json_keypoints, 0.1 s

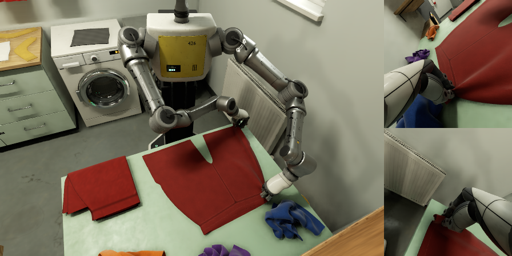R 249 323 845, 0 4 -100, -14 99 4, 0, tips 16 38 135, 25 53 135, 7 53 136, -11 52 132. L 670 340 833, -1 3 -100, -37 93 3, 1, tips 17 -39 135, 26 -55 136, 9 -57 136, -11 -52 132. Base. Camera 1029 -97 1748, -65 12 -75, 13 99 5
{"right": {"points": [249.1, 317.6, 965.0, 250.3, 312.8, 844.7, 247.5, 332.6, 845.5], "thumb": [16.5, 38.5, 134.9], "index": [25.4, 52.9, 135.3], "middle": [6.7, 53.5, 135.8], "ring": [-11.1, 51.7, 131.7]}, "left": {"points": [670.8, 336.8, 953.0, 666.0, 350.1, 833.4, 673.8, 330.7, 832.7], "thumb": [16.5, -38.8, 134.9], "index": [25.8, -54.9, 136.0], "middle": [8.8, -57.1, 135.9], "ring": [-11.0, -51.8, 131.8]}, "base": [0.0, 0.0, 0.000]}

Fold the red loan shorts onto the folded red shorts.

{"right": {"points": [254.7, 298.4, 985.0, 254.8, 296.9, 864.6, 252.0, 317.1, 866.1], "thumb": [22.4, 83.8, 110.6], "index": [18.2, 28.9, 122.5], "middle": [5.7, 39.7, 128.0]}, "left": {"points": [672.8, 331.5, 965.6, 666.5, 346.8, 846.3, 674.3, 328.4, 845.2], "thumb": [23.3, -84.0, 110.2], "index": [18.1, -28.4, 121.8], "middle": [5.6, -42.2, 127.9], "ring": [-11.0, -51.8, 131.7]}, "base": [0.1, 0.0, 0.000]}
